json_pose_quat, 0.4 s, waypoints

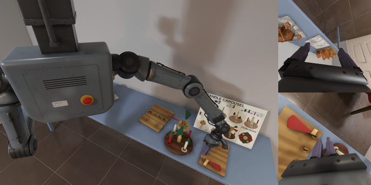R -172 -694 875, -16 42 -89, 1 91 42, 16. L 420 225 1064, 56 1 -83, 0 100 0, 94. Base. Camera -584 -103 1755, 77 -25 -59, -29 -96 4
{"right": {"position": [-0.172, -0.694, 0.875], "rotation": [0.078, 0.013, -0.973, -0.216], "gripper": 0.016}, "left": {"position": [0.420, 0.225, 1.064], "rotation": [0.295, 0.000, 0.955, 0.003], "gripper": 0.094}, "base": [0.000, 0.000, 0.000]}

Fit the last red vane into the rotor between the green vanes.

{"right": {"position": [-0.176, -0.710, 0.876], "rotation": [0.106, 0.277, -0.928, -0.226]}, "left": {"position": [0.421, 0.225, 1.064]}}
